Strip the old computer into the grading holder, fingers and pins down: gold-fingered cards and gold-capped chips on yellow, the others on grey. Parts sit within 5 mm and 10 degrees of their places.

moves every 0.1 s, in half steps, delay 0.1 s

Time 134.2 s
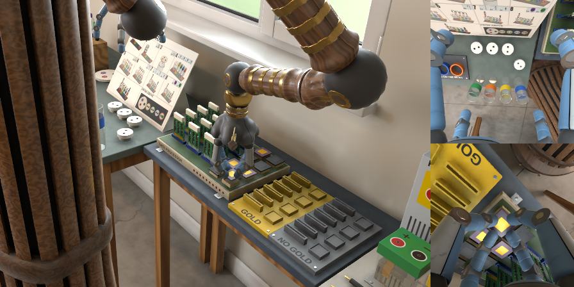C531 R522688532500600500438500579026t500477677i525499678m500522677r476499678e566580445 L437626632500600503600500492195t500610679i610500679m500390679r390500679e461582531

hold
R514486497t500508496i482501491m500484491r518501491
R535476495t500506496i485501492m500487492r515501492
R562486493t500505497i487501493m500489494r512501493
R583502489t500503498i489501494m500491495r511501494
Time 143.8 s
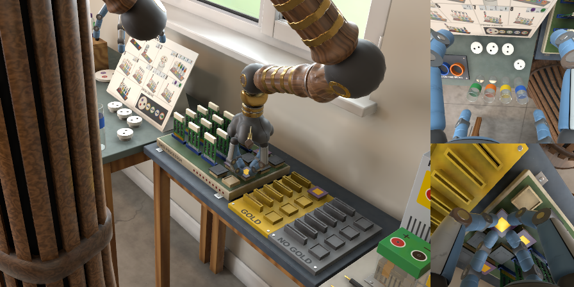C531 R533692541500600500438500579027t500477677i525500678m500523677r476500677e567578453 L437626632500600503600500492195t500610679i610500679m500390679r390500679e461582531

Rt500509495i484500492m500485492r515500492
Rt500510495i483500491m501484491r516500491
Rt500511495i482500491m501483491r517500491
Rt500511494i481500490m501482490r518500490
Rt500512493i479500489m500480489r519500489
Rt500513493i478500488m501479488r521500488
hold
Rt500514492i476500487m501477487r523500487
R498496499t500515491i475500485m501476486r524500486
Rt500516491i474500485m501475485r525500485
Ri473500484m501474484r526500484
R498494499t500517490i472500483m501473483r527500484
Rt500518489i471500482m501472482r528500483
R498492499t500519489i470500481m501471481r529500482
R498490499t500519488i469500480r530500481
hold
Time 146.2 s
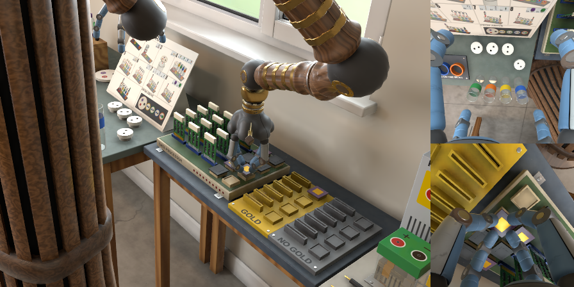C531 R534689541500600500438500579026t500477677i525500678m500523677r476500677e568577452 L437626632500600503600500492195t500610679i610500679m500390679r390500679e461582531

R497490501
R498496499
hold
hold
R511486490t500517490i472500483m500473483r527500483
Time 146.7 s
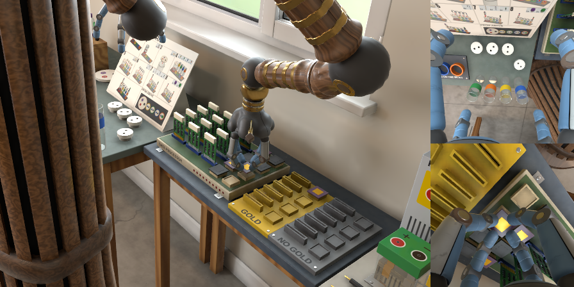C531 R534688541500600500438500579026t500477677i525500678m500523677r476500677e569577452 L437626632500600503600500492195t500610679i610500679m500390679r390500679e461582531

R526478480t500514492i476500487m500477487r523500487
R547488468t500512494i480500489m501481489r519500489
R563502456t500510495i482500491m501483491r517500491
R575506452t500509495i484500492m501485492r515500492
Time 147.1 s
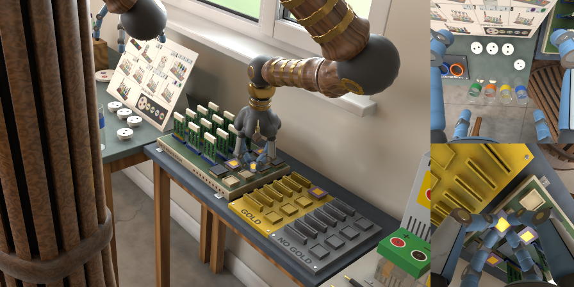C531 R542686536500600500438500579026t500477677i525500678m499523678r476500677e573573444 L437626632500600503600500492195t500610679i610500679m500390679r390500679e461582531

R575508449t500508496i486500493m501487493r513500493
R576508450t500507496i487500493m500488493
R574510451m500489494r512500494
R571510451i488500493r511500494e516474470
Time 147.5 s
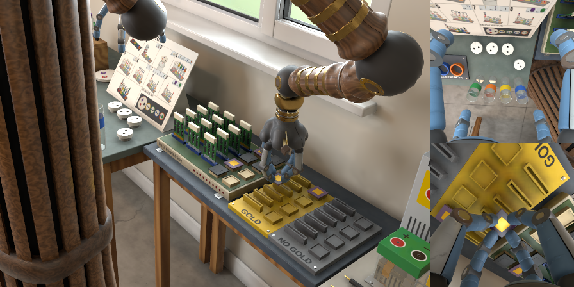C531 R557688526500600500438500579026t500477677i525500678m499523677r476500677e576569435 L437626631500600503600500492195t500610679i610500679m500390679r390500679e461582531

R566512456t500506497i488500494
R547520468m501490495
R525526482
R507516492i489500495r510500495
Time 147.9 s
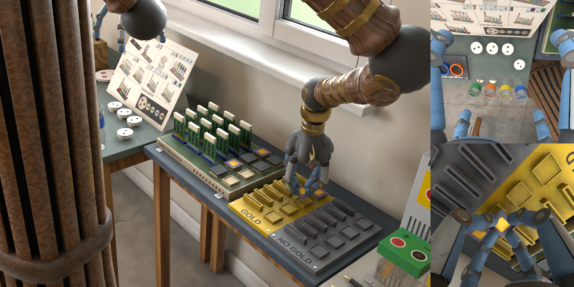C531 R572692516500600500438500579026t500477677i525500678m500523677r476500677e578565429 L437626631500600503600500492195t500610679i610500679m500390679r390500679e461582532

R498504499498500499500
R497498501
hold
hold
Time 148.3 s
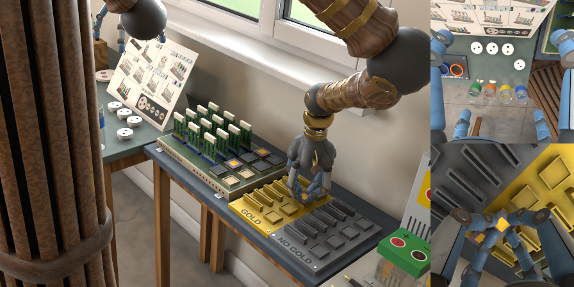C531 R573694516500600499438500579026t500477677i525500678m500523677r476500677e577566429 L437626632500600503600500492195t500610679i610500679m500390679r390500679e461582532

R498502499t500504498i491500496m500492496r508500496
R498506499i492500496m500493496r507500496
R496508500r507500497
R497506501t500503498i493500496m501494497r506500497
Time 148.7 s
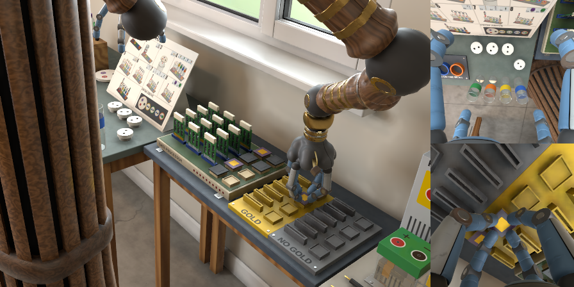C531 R573695516500600499438500579026t500477677i525500678m499523677r476500677e577566430 L437626632500600503600500492195t500610679i610500679m500390679r390500679e461582532

hold
R498498499
Ri493500497
Rt500503499m500495497
hold
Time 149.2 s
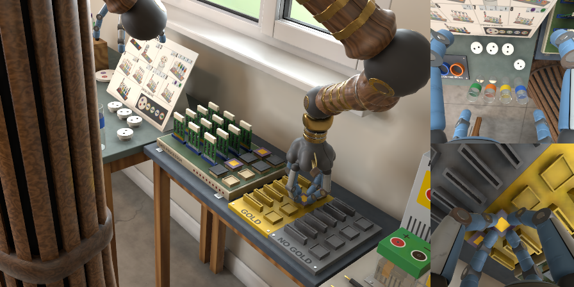C531 R572696516500600499438500579027t500477677i525500678m500523677r476500677e577567430 L437626632500600503600500492195t500610679i610500679m500390679r390500679e461582532

Rt500501499i496500498m500498498r503500498
Rt500497500i501500500m501503500r498501500
Rt500494501i504500501m501507502r495501501
Rt500494502i505500501r494500502
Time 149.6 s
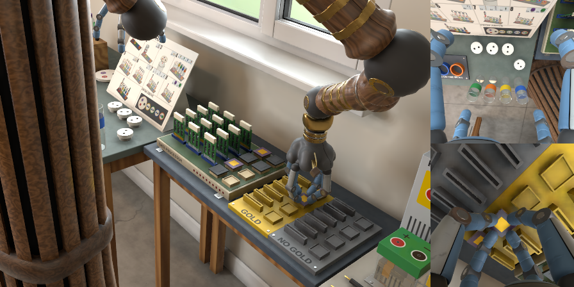C531 R573696516500600499438500579032t500474678i526500678m500525677r474500677e577567430 L437626632500600503600500492195t500610679i610500679m500390679r390500679e461582532

hold
R497496501m500502501r498500501
R492482505
R487468513
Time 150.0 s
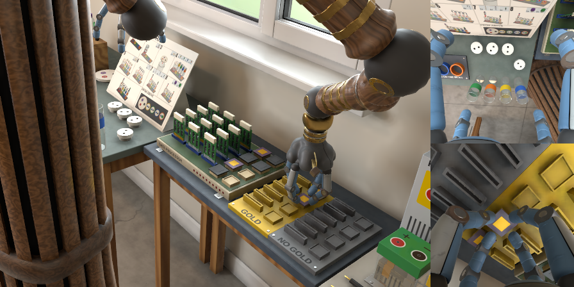C531 R572694516500600500438500579040t500470679i530500679m500529679r470500679e577566430 L437626632500600503600500492195t500610679i610500679m500390679r390500679e461582532

R471468534
R454476554
R441482567
R441484572
